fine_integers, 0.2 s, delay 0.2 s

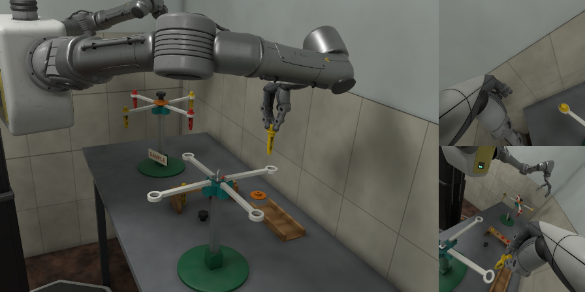R 486 -521 379, -5 1 -100, 11 99 0, 3, tips 17 39 134, 26 61 136, 7 57 135, -11 47 60. L 658 230 432, 0 0 -100, -100 0 0, 104, tips 9 10 133, 25 -112 135, 7 -113 135, -11 -113 131. Base. Camera -200 -1175 705, 57 72 -39, 80 -60 5
48598,-52121,37888,-1697,-30873,-82,334,1673,3948,13408,2588,6059,13580,655,5744,13507,-1071,4706,6007,65838,22956,43207,22211,-22214,-25,10370,877,991,13309,2492,-11246,13485,652,-11256,13531,-1135,-11316,13132,0,0,0

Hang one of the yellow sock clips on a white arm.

48709,-53598,35300,-1605,-30794,42,0,1572,4745,13113,2438,5310,13280,655,5546,13408,-1069,4642,6019,65862,22963,43198,22202,-22204,-27,10370,877,991,13309,2492,-11246,13485,652,-11256,13531,-1135,-11316,13132,3,-21,1
